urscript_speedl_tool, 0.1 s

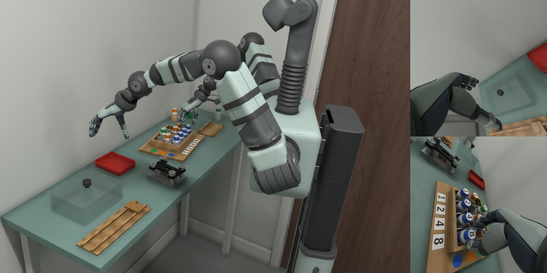R -16 736 1588, -1 100 0, -91 -1 -41, 28, tips 13 19 104, 20 59 105, 6 60 105, -8 36 48. L -244 554 1080, 0 100 0, 99 0 -15, 81, tips 13 10 103, 18 -89 104, 3 -89 105, -11 -90 102. Base. Camera 825, 3 45 89, 100 -8 0

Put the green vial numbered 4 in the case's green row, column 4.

speedl(in_tool([-0.042, -0.099, -0.042, 0.01, -0.01, 0.64]), a=5) # right
rq_move(150) # right
set_thumb([0.000, 0.000, 0.000]) # right
set_index([0.000, 0.000, 0.000]) # right
set_middle([0.000, -0.011, 0.000]) # right
set_ring([0.000, -0.003, 0.017]) # right
speedl(in_tool([-0.004, 0.002, -0.001, 0.00, 0.00, 0.00]), a=5) # left
rq_move(0) # left
set_thumb([0.000, 0.000, 0.000]) # left
set_index([0.000, 0.000, 0.000]) # left
set_middle([0.000, 0.000, 0.000]) # left
set_ring([0.000, 0.000, 0.000]) # left
set_base([0.000, 0.000, 0.00])
